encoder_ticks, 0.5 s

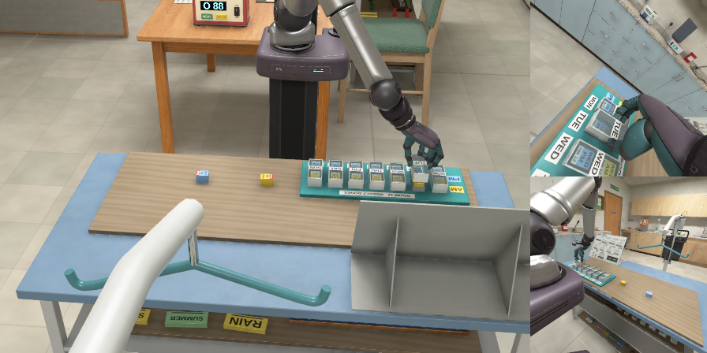R joints -18 54 22 92 40 23 -98, 450 382 88, 0 0 -100, -1 100 0, 33, tips 15 22 124, 24 70 125, 7 70 125, -10 42 56, -22 42 51. Torso joints 722. Base. Camera 1992 136 1037, -83 -9 -55, -11 99 0
1846,2660,2299,3092,2508,2308,934,33,15,22,124,24,70,125,7,70,125,-10,42,56,-22,42,51,722,0,0,2048

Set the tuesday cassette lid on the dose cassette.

1858,2703,2315,3082,2506,2282,908,18,18,56,112,22,52,120,6,55,119,-11,42,57,-21,41,52,722,0,0,2048
